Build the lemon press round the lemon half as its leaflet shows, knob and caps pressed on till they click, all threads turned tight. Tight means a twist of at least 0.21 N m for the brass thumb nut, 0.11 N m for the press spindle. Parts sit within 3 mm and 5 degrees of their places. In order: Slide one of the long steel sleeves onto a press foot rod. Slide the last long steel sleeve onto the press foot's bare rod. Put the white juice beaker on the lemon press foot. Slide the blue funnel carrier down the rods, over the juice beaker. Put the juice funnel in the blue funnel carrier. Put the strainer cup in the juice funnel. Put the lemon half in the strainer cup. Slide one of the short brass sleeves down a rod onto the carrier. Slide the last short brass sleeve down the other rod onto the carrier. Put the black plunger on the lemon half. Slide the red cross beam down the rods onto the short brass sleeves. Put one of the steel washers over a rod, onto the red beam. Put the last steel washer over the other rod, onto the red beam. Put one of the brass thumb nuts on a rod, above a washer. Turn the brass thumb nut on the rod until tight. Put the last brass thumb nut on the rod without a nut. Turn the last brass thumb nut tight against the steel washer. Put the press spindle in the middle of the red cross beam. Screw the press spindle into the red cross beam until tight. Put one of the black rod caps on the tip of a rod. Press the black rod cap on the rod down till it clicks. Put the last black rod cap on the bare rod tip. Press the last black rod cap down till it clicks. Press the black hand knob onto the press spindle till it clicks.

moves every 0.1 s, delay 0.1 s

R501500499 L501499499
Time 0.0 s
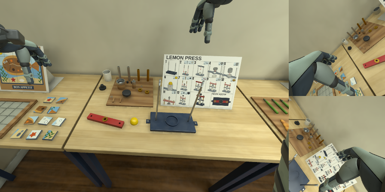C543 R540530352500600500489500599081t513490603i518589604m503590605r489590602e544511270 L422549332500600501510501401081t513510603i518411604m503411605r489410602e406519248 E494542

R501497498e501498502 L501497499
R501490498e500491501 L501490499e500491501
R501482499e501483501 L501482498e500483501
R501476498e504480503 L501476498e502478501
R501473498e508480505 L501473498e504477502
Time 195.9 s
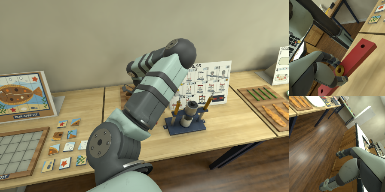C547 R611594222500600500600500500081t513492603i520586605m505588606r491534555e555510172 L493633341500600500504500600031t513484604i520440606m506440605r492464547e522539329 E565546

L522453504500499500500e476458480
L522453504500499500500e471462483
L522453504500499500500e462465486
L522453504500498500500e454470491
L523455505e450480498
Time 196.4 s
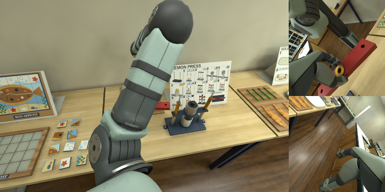C547 R611594222500600500600500500081t513492603i520586605m505588606r491534555e555510172 L506608344500600500502500600031t513484604i519440606m506440605r492464547e504518320 E565546

L530463507500497500500e454494511
L538473508500495500500
L545486510500494500500
L549497510500493499500
L551503509500493499500
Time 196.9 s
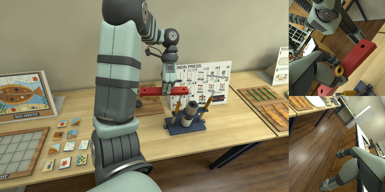C547 R612594222500600500600500500081t513492603i520586605m505588606r491534555e556510172 L529593350500600500493500600031t513484604i519440606m506440605r492464547e489522330 E565546

L551504507500494500500
L550504505500496500500
L549504504500496499500
L545505503500496499500
L538506502500497499500
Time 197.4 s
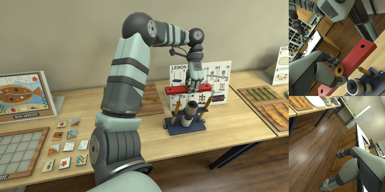C547 R611594222500600500600500500081t513492603i520586605m505588606r491534555e555510172 L554595353500600500485500599031t513484604i519440606m506440605r492464547e499536340 E565546

L523509501
L509511499
L502507497501500500500
L499502497
hold
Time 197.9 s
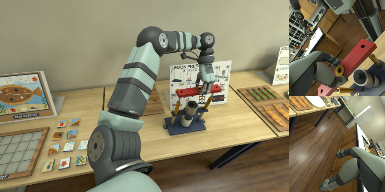C547 R611594222500600500600500500081t513492603i520586605m505588606r491534555e555510171 L563599354500600500483500599031t513484604i519440606m506440605r492464547e504541341 E565546

hold
hold
hold
hold
L499498497
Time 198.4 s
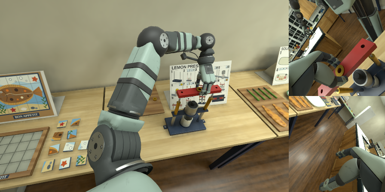C547 R611594222500600500600500500081t513492603i520586605m505588606r491534555e555510171 L563600354500600500483500599031t513484604i519440606m506440605r492464547e504541341 E565546

hold
hold
hold
L499498498499500500500
L499498498498501500500
L499500498
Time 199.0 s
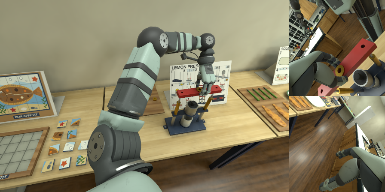C547 R611594222500600500600500500081t513492603i520586605m505588606r491534555e555510172 L563599354500600498484502599031t513484604i519440606m506440605r492464547e504542342 E565546

L499502498
L499504497
L499505497
L499503498
Lt500487497i500507498m499506498
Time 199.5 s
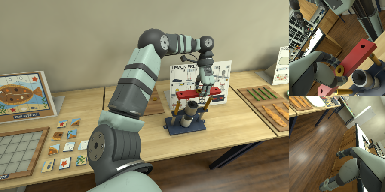C547 R611594222500600500600500500081t513492603i520586605m505588606r491534555e555510172 L563602354500600498484502599031t513484604i519440606m506440605r492464547e505543342 E565546

hold
hold
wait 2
L498498497
hold
L499497497
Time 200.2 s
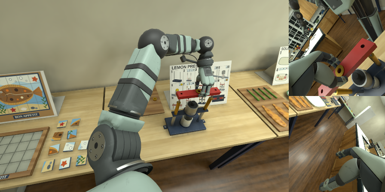C547 R611594222500600500600500500081t513492603i520586605m505588606r491534555e555510171 L563603354500600498484502599031t513484604i520440605m505440605r492464547e505543342 E565546

hold
hold
L499517498
L499535498t500490498i500505499m500504499
L499527498t500496500i500501500m500501500
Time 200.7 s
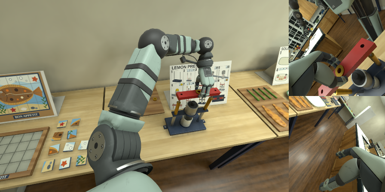C547 R611594222501600500600499500081t513492603i520586605m505588606r491534555e555510172 L563608354500600498484502599031t513484604i520440605m505440605r492464547e508545342 E565546

L499510498t501500500i500499500m500499500
Lt500501500
Li500499500m500499500
Lt500501500i500499500m500499500
Lt500502500i500497500m500496500
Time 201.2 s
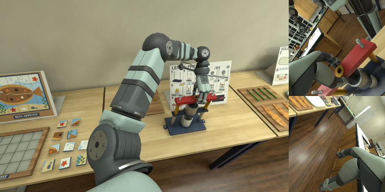C547 R611594222500600500600500500081t513492603i520586605m505588606r491534555e555510172 L563613354500600498484502599036t513487604i520439605m505438605r492464547e508546342 E565546

Lt500506500i500492500m500492500r500501502
Lt500507500i500491500m500492500r500501504
Lt500504500m500494500r500501504
Lr500501505
Li499498500m500499500
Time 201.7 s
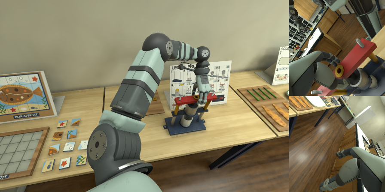C547 R611594222500600500600500500081t513492603i520586605m505588606r491534555e555510172 L563613354500600498484502599050t512492604i520430605m505430605r492465551e508546342 E565546

Lt500504501i498494501m499508498
Lt500511500i496488500m499525484
Lt500516499i495485499m500531468r500500501
Lt500514498i494487498m501525464r500500502
Lm501519471
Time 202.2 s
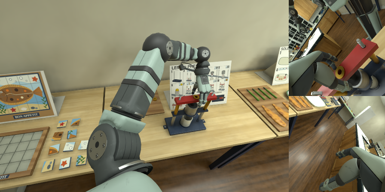C547 R611594222500600500600500500081t513492603i520586605m505588606r491534555e555510172 L563613354500600498484502599058t512506604i515413605m504459579r492466554e508546343 E565546

Lm501505487
Lm500502494
Lm500500495
hold
hold
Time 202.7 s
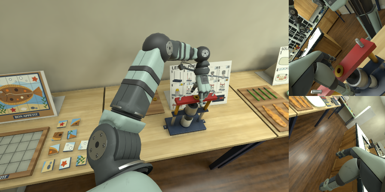C547 R611594222500600500600500500081t513492603i520586605m505588606r491534555e555510172 L563613354500600498484502599060t512510603i512412604m505464563r492466556e508546342 E565546

hold
hold
hold
hold
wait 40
L499491498
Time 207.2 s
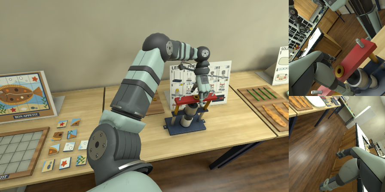C547 R611594222500600500600500500081t513492603i520586605m505588606r491534555e555510172 L563613354500600498484502599060t512510603i512412604m505464562r492466556e508546342 E565546

L497483499t500493502i500502501
L485476500500498500500t500491499i500506501
L472472501500496500500t500488494i500509498
L459474502500495500500t500487488i500510493
L450480503500493500500t501489488i500510489
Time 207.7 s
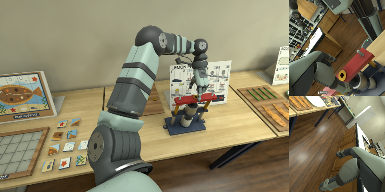C547 R611594222500600500600500500081t513492603i520586605m505588606r491534555e555510172 L555602355500600498480502598044t512499601i513420604m505464562r492466556e497536340 E565546

L447489504500491500500t501490491i500509488
L447499504500489501500t501490496i501509492e472477486
L450512503501486501500t501490498i501510496
L453523503501484501500t500495499i501510499
L457530503501483500500t500498500i500505500
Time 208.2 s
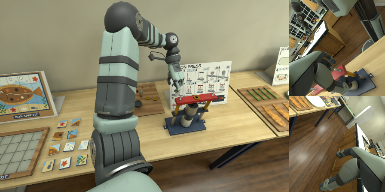C547 R611594222500600500600500500081t513492603i520586605m505588606r491534555e556510172 L524604358500600499456501590020t514483590i514437591m505464562r492466556e486524333 E565546

L460536502501482500500i501504500
L462538502500482501500i500502500
L461538504500483501500t500499500
L461536506501485500500t500500499
L461535508501487500500t500497499i500503499m500500499r500500499
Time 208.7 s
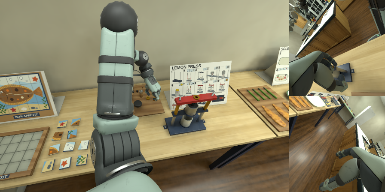C547 R611594222500600500600500500081t513492603i520586605m505588606r491534555e556510172 L503625361501600499429501570017t514482590i514441591m505464562r492466556e482529337 E565546

L461534512501489501500t500499500i500500501m500499500r500501500
L462533516501491501500i500501500m501500500
L462532519501494500500t501499501i500499501m500500501e479536519
L462531521500497500500i500499500
L462529523500498500500t500499500r500499500
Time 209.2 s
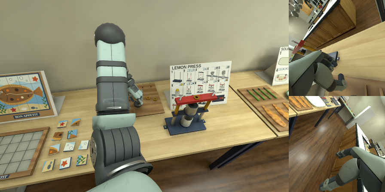C547 R612594222500600500600500500081t513492603i520586605m505588606r491534555e556510172 L484642370501600500419501559015t514480591i514442592m505463563r492467556e470547347 E565546

L462529524
L465528523e471553506
L470527520e474557502
L482524512e482543499
L494518504e493522500
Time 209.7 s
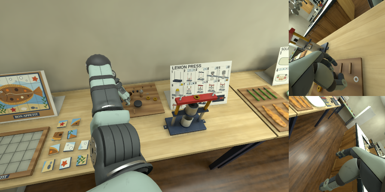C547 R612594222500600500600500500081t513492603i520586605m505588606r491534555e556510171 L466659382501600499418501558015t514480591i514441592m505463563r492466556e454574349 E565546

L498508500e498506500
Le501502500
hold
hold
L499499499
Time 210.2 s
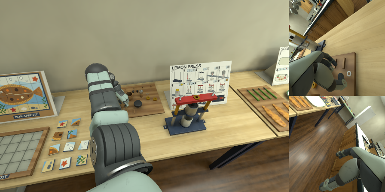C547 R612594222500600500600500500081t513492603i520586605m505588606r491534555e556510172 L465662383501600500418501558015t514480591i514441592m505463563r492466556e453575349 E565546

hold
L500502499
L501509499
L501516499500499501500
L501521500
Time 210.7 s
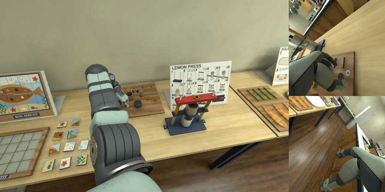C547 R612594222500600500600500500081t513492603i520586605m505588606r491534555e556510172 L466667384500600500418500557015t514480591i514441592m505463563r492466556e453577349 E565546

L500522500
L499517499501500500500
L499510498
L499506498t501498500i500500501
Lt501495500i500502502
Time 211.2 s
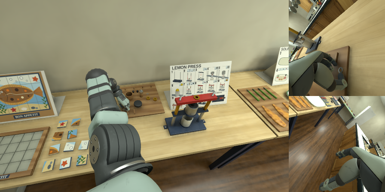C547 R612594222500600500600500500081t513492603i520586605m505588606r491534555e556510173 L466674385501600500418500558014t514480591i515443589m505463563r492466556e452581350 E565546

Li500502503
Li500502503
Lt500498500i500502503
Lt500498500i500502503
Lt500498500
Lt500498500i500502502
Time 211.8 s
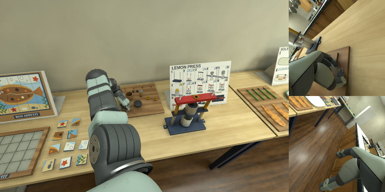C547 R612594222500600500600500500081t513492603i520586605m505588606r491534555e556510173 L466674385501600500418501558005t515473591i515448590m505463563r492466556e452581350 E565546

Lt500498500i500502502
Lt500498500i500502502
Lt500498500i500502502
Lt500497500i500502502
Lt500497500i500503502
Lt500497500
Lt500497500
Lt500497499i500503501
Lt500497499i500503501
Lt500497500
Lt499497500i500503501
Lt499497500i500504501
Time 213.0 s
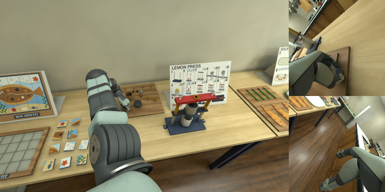C547 R612594222500600500600500500081t513492603i520586605m505588606r491534555e556510173 L467674385501600500418501558000t515465590i515451591m505463563r492466556e452581350 E565546

hold
Lt500499500
Li500504500
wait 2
Lt501507500i500499500
Lt500511500i499495500
Lt500513500i499490500
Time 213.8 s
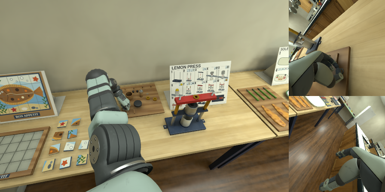C547 R612594222500600500600500500081t513492603i520586605m505588606r491534555e556510173 L466674385501600500418501558001t515470590i515450590m505463563r492466556e452581350 E565546

Lt499512500i498487501
Li498487501
Li498488502
Li498489503
Li498490504
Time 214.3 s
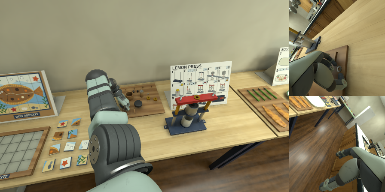C547 R612594222501600500600499500081t513492603i520586605m505588606r491534555e557510172 L466674385501600500418501557014t514480590i515443588m505463563r492466556e453582349 E565546

L502500497
L501494497i498490505
L501486497i498490505
L500476497i499494503
L498473497i500504499
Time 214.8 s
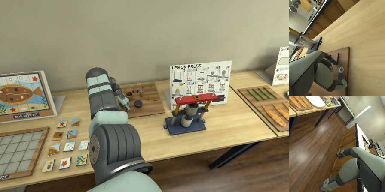C547 R612594222500600500600500500081t513492603i520586605m505588606r491534555e556510171 L465667383500600500418500557020t514480590i513433594m505463563r492466556e453578349 E565546

L498479497500501500500i501508498
L498488497
L499495499i501504499
hold
hold
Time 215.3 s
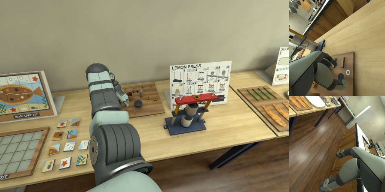C547 R612594222500600500600500500081t513492603i520586605m505588606r491534555e556510172 L465663383500600500418500558015t514480591i514441592m505463563r492466556e454576349 E565546

L500499498
L500502498
L501508498
L502516499
L502522500
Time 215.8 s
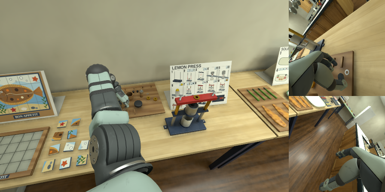C547 R612594222500600500600500500081t513492603i520586605m505588606r491534555e556510172 L466667383500600500418500558015t514480590i514441592m505463563r492466556e454577349 E565546

L501522499501499500500
L500517498
L500510498500500500500
L499505498i499501501
Lt501497500i500503502
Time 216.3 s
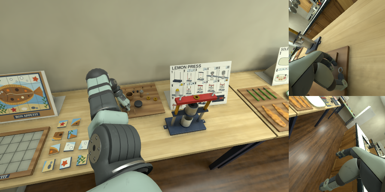C547 R612594222500600500600500500081t513492603i520586605m505588606r491534555e556510173 L467674384501600500418501558014t514480591i515444589m505463563r492466556e453581350 E565546

hold
Lt501496500i500502502
Lt500496500i500502502
Li500502502
Lt500497500i500502502
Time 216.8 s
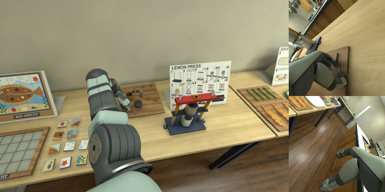C547 R612594222500600500600500500081t513492603i520586605m505588606r491534555e556510173 L467674384501600500418501558007t514475591i515446590m505463563r492466556e453581350 E565546

Lt500497500i500502502
Li500503502
Lt500498500
Lt500498500i500503502
Lt500498500
Lt500497499i500503501
Lt500497500i500504501
Lt500497500
Lt500497500
Lt500497500i501504501
Lt500497500
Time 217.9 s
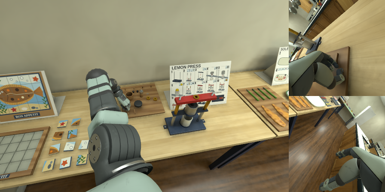C547 R612594222500600500600500500081t513492603i520586605m505588606r491534555e556510173 L467674384501600500418501558000t515467591i515450591m505463563r492466556e453581350 E565546

Lt500497500i501504500
Lt500496500i500505500
Lt500497500
Li500505500
Li501505500
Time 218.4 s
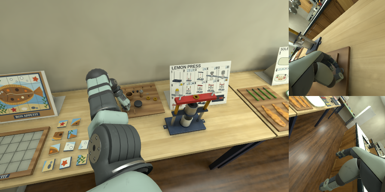C547 R612594222500600500600500500081t513492603i520586605m505588606r491534555e556510173 L467673384501600500418501558000t515463591i515452592m505463563r492466556e453581350 E565546

Li501506499
hold
L495506500t500504500i500502499
Lt500508500i500498499
Lt500511500i499493499
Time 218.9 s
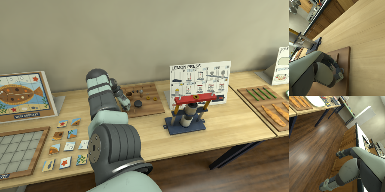C547 R612594222500600500600500500081t513492603i520586605m505588606r491534555e556510173 L467673384501600500418501558000t515466591i516452592m505463563r492466556e452581350 E565546

Lt499512501i498489499
Lt499511501i497487500
Li498488501
Lt500504499i498488502
hold
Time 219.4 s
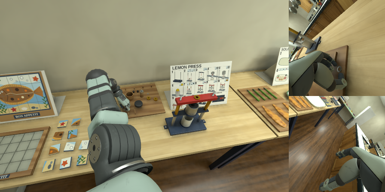C547 R612594222501600500600499500081t513492603i520586605m505588606r491534555e557510172 L467674384501600500418501558014t514480592i515443588m505463563r492466556e453582349 E565546

L501502497t500500499i498491503
L501497498i498491504
L500490498i498491505
L499481498i498494504
L497473498i500501501
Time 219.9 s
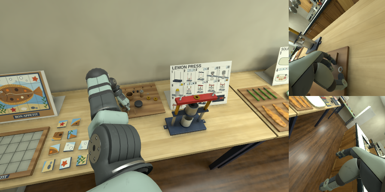C547 R612594222500600500600500500081t513492603i520586605m505588606r491534555e556510172 L466670383500600500418500557019t514480591i513434593m505463563r492466556e453579349 E565546

L496476498i501507499
L497483498
L498491498i501505499
hold
hold
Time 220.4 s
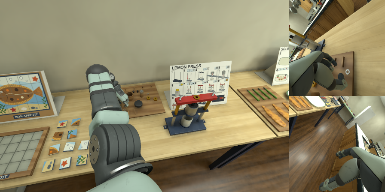C547 R612594222500600500600500500081t513492603i520586605m505588606r491534555e556510172 L465663384500600500418500557015t514480591i514441592m505463563r492466556e454577349 E565546

hold
hold
hold
L501506498
L503513498
L504519498
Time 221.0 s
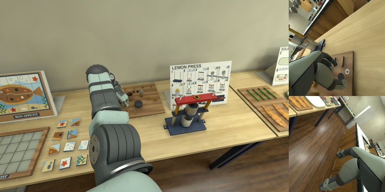C547 R612594222500600500600500500081t513492603i520586605m505588606r491534555e556510172 L465665383500600500418500557015t514480591i514441592m505463563r492466556e454577349 E565546

L504523498
L502520498
L500513499
L499507499
Lt500499500i500502502
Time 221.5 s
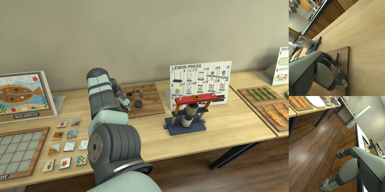C547 R612594222500600500600500500081t513492603i520586605m505588606r491534555e556510173 L468674384501600500418501558014t514480591i515443589m505463563r492466556e453581350 E565546

L497505499t501497500i500502502
hold
Lt501496500i500502503
Li500502503
Lt500497500i500502503
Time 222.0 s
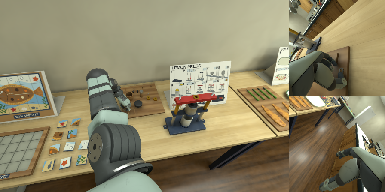C547 R612594222500600500600500500081t513492603i520586605m505588606r491534555e556510173 L467674384501600500418501558009t515476591i515445589m505463563r492466556e453581350 E565546

Lt500497500i500502502
Li500502502
Lt500498500i500503502
Lt500498500
Lt500498500i500503502
Lt500498500i500503502
Lt500497500
Lt499497500i500503501
Lt499496500i500504501
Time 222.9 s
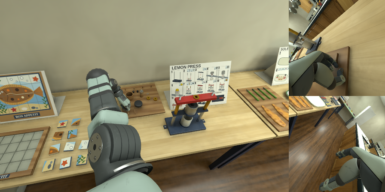C547 R612594222500600500600500500081t513492603i520586605m505588606r491534555e556510173 L467674384501600500418501558001t515470591i515449591m505463563r492466556e453581350 E565546

hold
Lt500496500
Lt500496499i500504500
Lt500496499i500505500
hold
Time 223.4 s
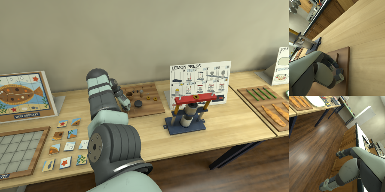C547 R612594222500600500600500500081t513492603i520586605m505588606r491534555e556510173 L468674384501600500418501558000t514465590i515451592m505463563r492466556e453581350 E565546

hold
Li501505500
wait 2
Lt501507500i500499499
Lt500511500i499495499
Lt500513501i498490499
Lt500512501i498487500
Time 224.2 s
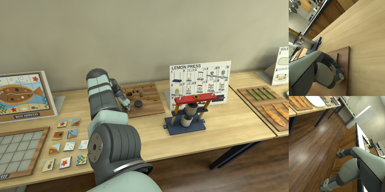C547 R612594222500600500600500500081t513492603i520586605m505588606r491534555e556510173 L467674384501600500418501558004t514472590i515449590m505463563r492466556e453581350 E565546

Lt500508501i498488501
Lt500504500i498489502
Li498490502
Li498491503
L501500498i498491504
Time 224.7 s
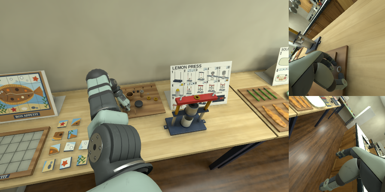C547 R612594222501600500600499500081t513492603i520586605m505588606r491534555e557510172 L467674384501600500418501558014t514479591i515442588m505463563r492466556e453581349 E565546

L500494498i498491505
L499485499
L497476500
L495474499i501504500
L496480498i501507499
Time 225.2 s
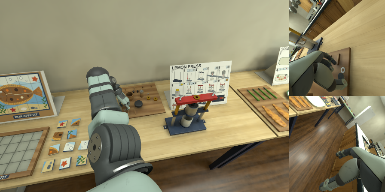C547 R612594222500600500600500500081t513492603i520586605m505588606r491534555e556510171 L465667383500600500418500557018t514480591i513434593m505463563r492466556e454578349 E565546

L497488498i501507498
L498495498
hold
L500499499
hold
